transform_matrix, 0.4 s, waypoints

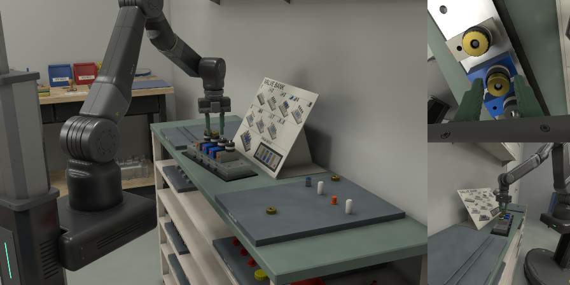R 599 -10 112, 0 0 -100, 69 -72 0, 36. Base. Camera -715 -1007 548, 76 58 -28, 60 -80 -3
matrix: 0.724 0.690 -0.001 0.599 0.690 -0.724 -0.003 -0.010 -0.003 0.002 -1.000 0.112; gripper: 0.036
base: 0.000 0.000 0.000

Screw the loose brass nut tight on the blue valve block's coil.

matrix: -0.079 0.997 0.001 0.599 0.997 0.079 -0.004 -0.009 -0.004 0.000 -1.000 0.112
